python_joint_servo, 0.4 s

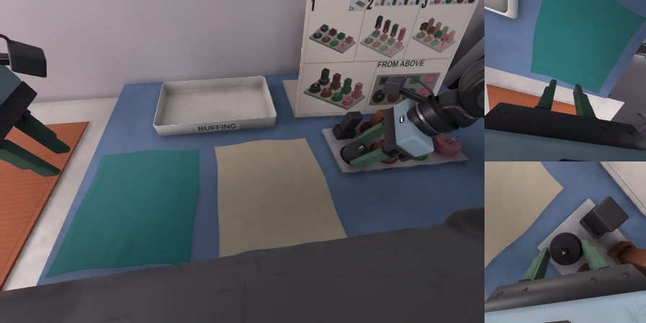R joints 98 84 -61 130 97 -74 -14, 415 -319 31, 19 32 -93, 85 -52 -1, 62. L joints 133 60 -75 124 108 -107 -20, 402 266 139, 0 0 -100, -100 -5 0, 34. Torso joints 326. Base. Camera 209 -10 363, 54 -7 -84, -14 -99 0
right.servo_j([1.708, 1.474, -1.065, 2.266, 1.689, -1.283, -0.250])
right.gripper.move(0.062)
left.servo_j([2.321, 1.043, -1.310, 2.168, 1.893, -1.862, -0.340])
left.gripper.move(0.034)
torso.move(0.326)
base.move(0.000, 0.000, 0.000)

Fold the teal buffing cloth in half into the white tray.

right.servo_j([1.777, 1.403, -1.001, 2.278, 1.731, -1.409, -0.172])
right.gripper.move(0.059)
left.servo_j([2.234, 1.138, -1.324, 2.248, 1.816, -1.807, -0.435])
